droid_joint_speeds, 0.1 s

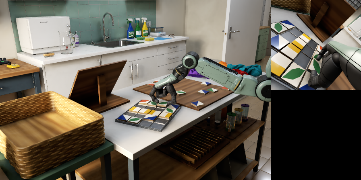R joints -37 7 106 -3 -77 4, 507 334 21, 0 0 -100, 85 53 0, 26, tips 22 25 130, 22 85 131, 8 54 76, -14 52 68. Torso joints 673. Base. Camera -402 1028 488, 82 -48 -32, -51 -86 -2

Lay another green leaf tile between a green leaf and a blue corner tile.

[0.00, -0.02, -0.03, 0.00, 0.06, 0.00, 0.91, 0.000, 0.000, 0.000, 0.000, 0.000, 0.000, 0.000, 0.000, 0.000, 0.000, 0.000, 0.000, 0.000, 0.000, 0.000, 0.00]
